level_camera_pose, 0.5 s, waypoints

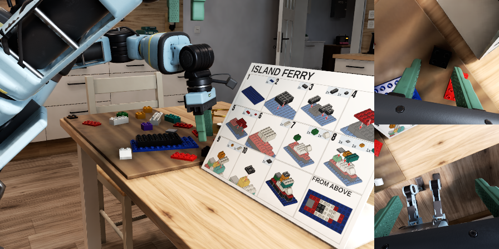R -5 -30 665, 0 100 0, 35 0 -94, 110. L 52 271 957, 13 99 -5, -37 0 -93, 46. Base. Camera 341, 0 25 97, 100 0 0
R499493416500600500535500406110 L513568489513599495463500407046 B500500500

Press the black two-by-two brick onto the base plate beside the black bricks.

L515570487512599494458500409046
